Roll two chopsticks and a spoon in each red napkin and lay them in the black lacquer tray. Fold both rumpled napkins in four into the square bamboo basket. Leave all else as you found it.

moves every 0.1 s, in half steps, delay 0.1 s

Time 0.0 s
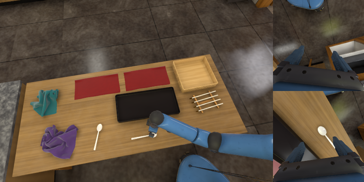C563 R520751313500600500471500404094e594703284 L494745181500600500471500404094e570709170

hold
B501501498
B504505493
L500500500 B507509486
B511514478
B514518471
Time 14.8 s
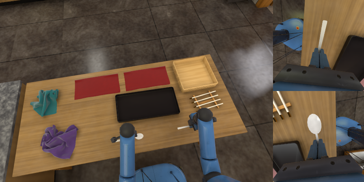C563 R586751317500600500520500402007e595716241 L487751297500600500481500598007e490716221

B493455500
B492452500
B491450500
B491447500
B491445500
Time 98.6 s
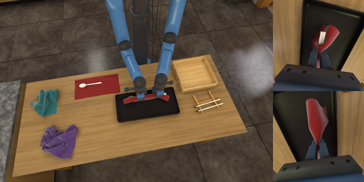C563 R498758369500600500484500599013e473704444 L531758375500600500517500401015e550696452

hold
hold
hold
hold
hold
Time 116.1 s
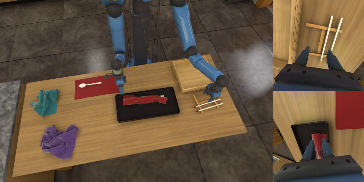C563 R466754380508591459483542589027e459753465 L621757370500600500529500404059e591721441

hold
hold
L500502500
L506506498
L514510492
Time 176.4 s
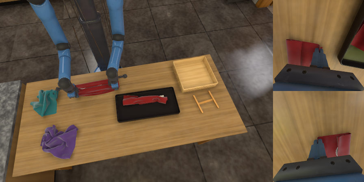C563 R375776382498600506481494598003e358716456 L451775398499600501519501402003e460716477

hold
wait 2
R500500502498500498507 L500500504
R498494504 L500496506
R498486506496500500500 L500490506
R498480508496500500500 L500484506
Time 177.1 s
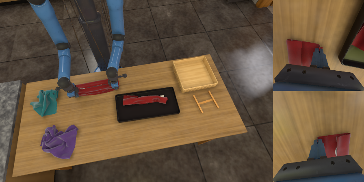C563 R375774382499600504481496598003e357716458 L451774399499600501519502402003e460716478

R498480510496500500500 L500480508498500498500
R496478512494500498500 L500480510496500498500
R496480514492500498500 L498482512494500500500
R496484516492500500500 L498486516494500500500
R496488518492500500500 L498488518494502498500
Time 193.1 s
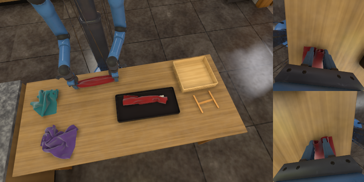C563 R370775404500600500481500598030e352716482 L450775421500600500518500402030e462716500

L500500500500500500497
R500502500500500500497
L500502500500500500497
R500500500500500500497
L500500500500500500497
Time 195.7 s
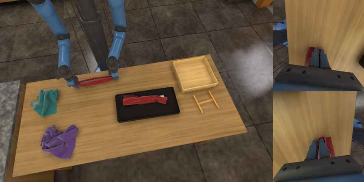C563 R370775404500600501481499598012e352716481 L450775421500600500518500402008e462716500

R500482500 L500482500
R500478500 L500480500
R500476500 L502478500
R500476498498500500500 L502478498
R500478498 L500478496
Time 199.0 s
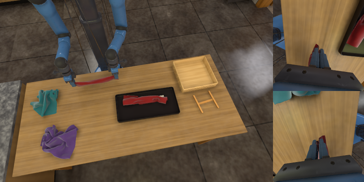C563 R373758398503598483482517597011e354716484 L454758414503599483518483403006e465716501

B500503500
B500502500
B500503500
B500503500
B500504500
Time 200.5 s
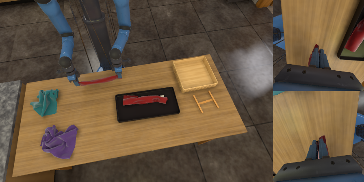C563 R380758399503598483482517597011e360716486 L461758415503599483518483403006e471716503

B500505500
B500506500
B500506500
B500505500
B500505500
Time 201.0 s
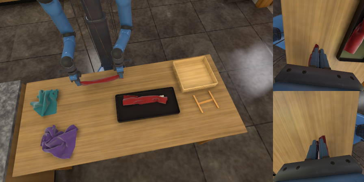C563 R383758399503598483482517597011e363716486 L463758416503599483518483403006e474716503

B500505500
B500505500
B500505500
B500505500
B500505500
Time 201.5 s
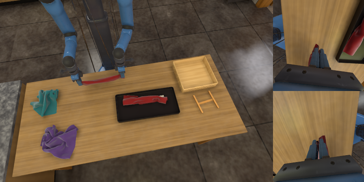C563 R385758400503598483482517597011e365716487 L466758416503599483518483403006e476716504

B500505500
B500504500
B500504500
B500504500
B500503500
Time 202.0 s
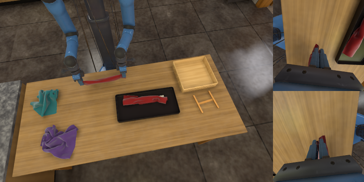C563 R388758400503598483482517597011e368716487 L468758417503599483518483403006e479716504

B500503500
B500503500
B500503500
hold
B500502500
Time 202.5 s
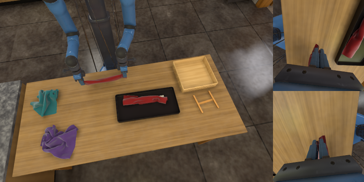C563 R389758401503598483482517597011e370716487 L470758417503599483518483403006e481716504

hold
B500501500
hold
B500501500
hold
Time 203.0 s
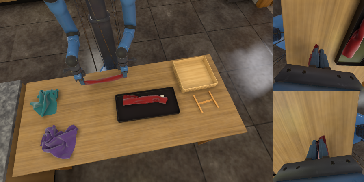C563 R390758401503598483482517597011e370716487 L470758417503599483518483403006e481716504

B500503500
B500505500
hold
hold
B500501500
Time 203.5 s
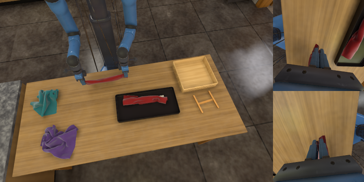C563 R392758401503598483482517597011e372716488 L472758417503599483518483403006e483716505

hold
hold
B500501500
B500502501
B500503501
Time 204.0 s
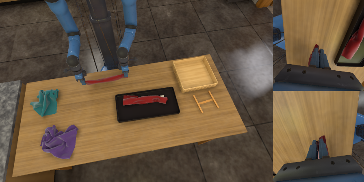C563 R392758401503598483482517597011e372716488 L472758417503599483518483403006e483716505

B500503500
B500503499
B500503500
B500503500
B500503500
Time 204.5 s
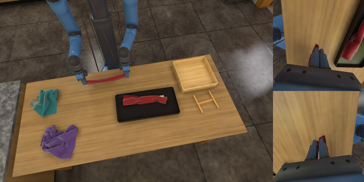C563 R393758401503598483482517597011e374716488 L474758418503599483518483403006e485716505

B500504500
B500505500
B500505500
B500504500
B500504500
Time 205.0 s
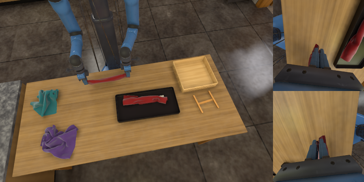C563 R396758402503598483482517597011e376716489 L477758418503599483518483403006e487716506

B500505500
B500505500
B500505500
B500506500
B500506500
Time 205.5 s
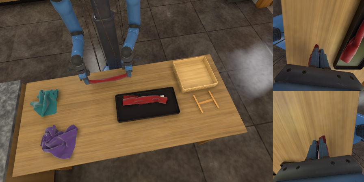C563 R399758402503598483482517597011e379716489 L479758419503599483518483403006e490716506

B500505500
B500505500
B500505500
B500505500
B500506500
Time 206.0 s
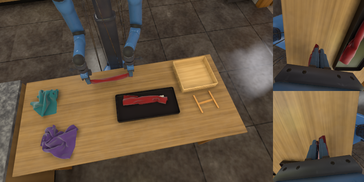C563 R401758403503598483482517597011e382716490 L482758419503599483518483403006e493716507

B500506500
B500505500
B500505500
B500505500
B500504500
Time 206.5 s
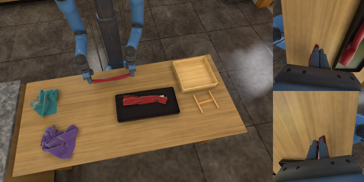C563 R404758404503598483482517597011e385716490 L485758420503599483518483403006e496716507

B500504500
B500504500
B500504500
B500504500
B500504500
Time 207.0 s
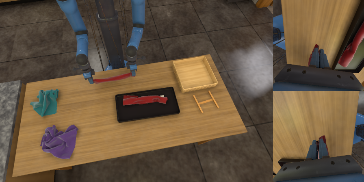C563 R406758404503598483482517597011e386716490 L487758420503599483518483403006e497716508

B500503500
B500503500
hold
B500502500
hold
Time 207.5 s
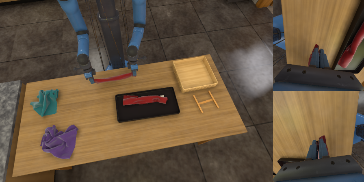C563 R408758404503598483482517597011e388716491 L489758421503599483518483403006e499716508

B500502500
hold
hold
hold
B500502500
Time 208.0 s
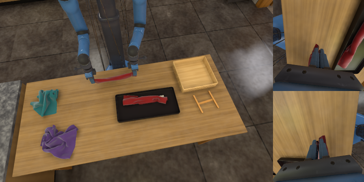C563 R409758404503598483482517597011e389716491 L489758421503599483518483403006e500716508

B500504500
B500505500
hold
hold
B500500500
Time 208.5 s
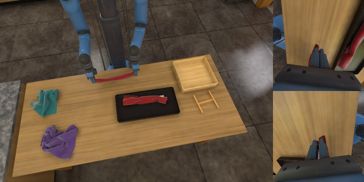C563 R410758405503598483482517597011e390716491 L491758421503599483518483403006e501716508

B500501500
hold
B500502500
hold
B500503500
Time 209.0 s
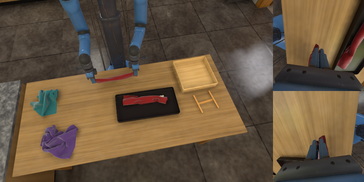C563 R411758405503598483482517597011e391716491 L491758421503599483518483403006e502716508

B500503500
B500503500
B500502500
B500503500
B500504500
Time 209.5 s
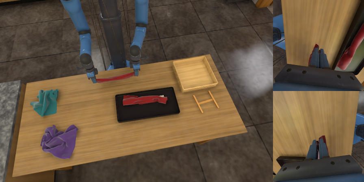C563 R412758405503598483482517597011e392716492 L493758421503599483518483403006e503716509

B501504500
B501504500
B500505500
B499505500
B500505500
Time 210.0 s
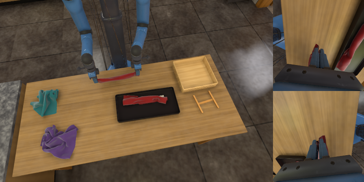C563 R415758405503598483482517597011e395716492 L495758422503599483518483403006e506716509

B500505500
B500505500
B500505500
B500505500
B500505500
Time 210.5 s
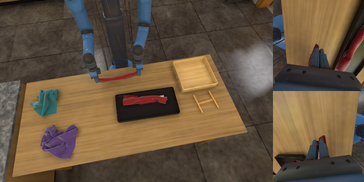C563 R417758406503598483482517597011e398716492 L498758422503599483518483403006e509716510

B500505500
B500506500
B500506500
B500505500
B500505501
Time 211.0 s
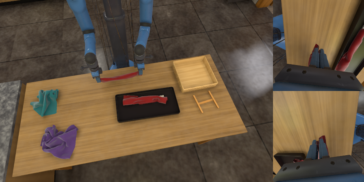C563 R420758406503598483482517597011e401716493 L501758423503599483518483403006e512716510

B500505501
B500505500
B500505499
B500505500
B500505500
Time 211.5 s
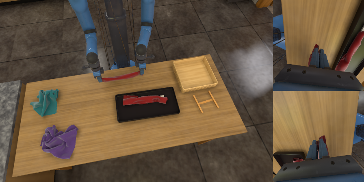C563 R423758407503598483481517597011e403716493 L504758423503599483518483403006e514716511

B500505500
B500504500
B500504500
B500503500
B500503500
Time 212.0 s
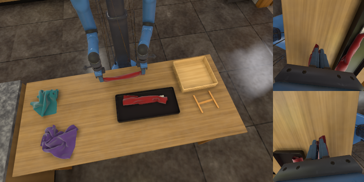C563 R425758407503598483482517597011e406716494 L506758424503599483518483403006e517716511

B500503500
B500503500
B500503500
hold
B500502500
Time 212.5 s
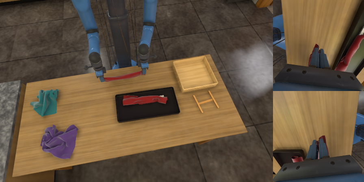C563 R427758408503598483482517597011e407716494 L508758424503599483518483403006e518716511

hold
hold
B500501500
hold
B500501500
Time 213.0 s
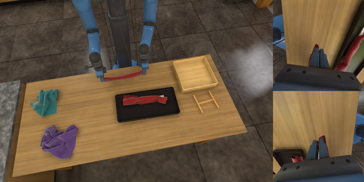C563 R427758408503598483482517597011e408716494 L508758424503599483518483403006e519716511

B500503500
B500504500
hold
hold
B500501500
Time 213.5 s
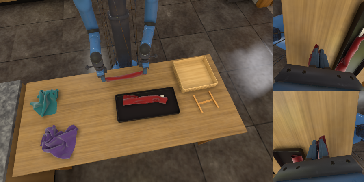C563 R429758408503598483481517597011e409716494 L509758424503599483518483403006e520716512

hold
B500501500
B500502500
hold
B500502500
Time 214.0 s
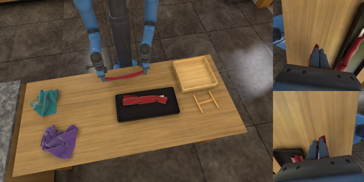C563 R429758408503598483482517597011e409716495 L510758424503599483518483403006e520716512

B500503500
B500503500
B500503500
B500504500
B500504500
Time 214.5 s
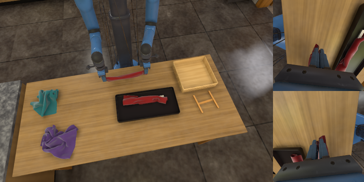C563 R431758408503598483482517597011e411716495 L511758425503599483518483403006e522716512

B500504500
B500504500
B500505500
B500505500
B500505500
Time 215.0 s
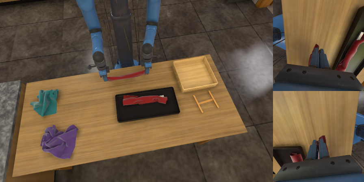C563 R433758409503598483482517597011e414716495 L514758425503599483518483403006e525716513

B500505500
B500505500
B500505500
B500505500
B500506500
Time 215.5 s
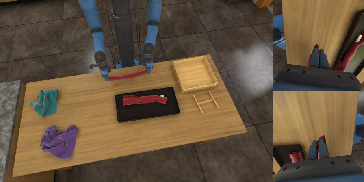C563 R436758409503598483482517597011e416716496 L517758426503599483518483403006e527716513

B500506500
B500505500
B500505500
B500505500
B500505500
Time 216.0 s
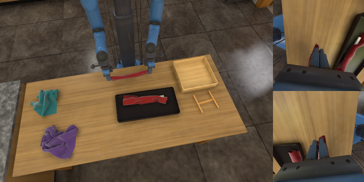C563 R439758410503598483482517597011e419716496 L520758426503599483518483403006e530716514

B500505501
B500505500
B500505500
B500505500
B500505500
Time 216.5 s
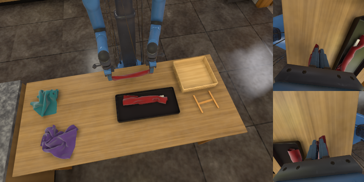C563 R442758410503598483481517597011e422716497 L523758427503599483518483403006e533716514

B500504500
B500504500
B500504500
B500504500
B500503500
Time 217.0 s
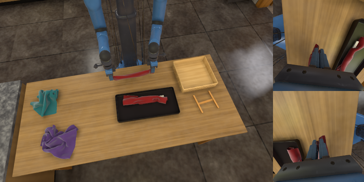C563 R444758411503598483481517597011e424716497 L525758427503599483518483403006e535716515

B500503500
B500503500
hold
B500501500
B500502500
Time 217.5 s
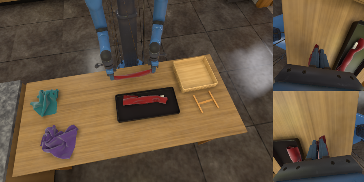C563 R445758411503598483481517597011e425716498 L526758428503599483518483403006e537716515

hold
hold
hold
B500501500
B500503500
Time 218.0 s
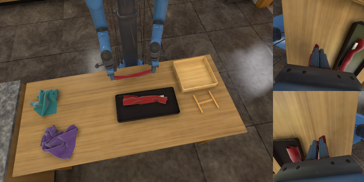C563 R446758411503598483481517597011e426716498 L526758428503599483518483403006e537716515

B500504500
hold
B500501500
B500501500
B500502500
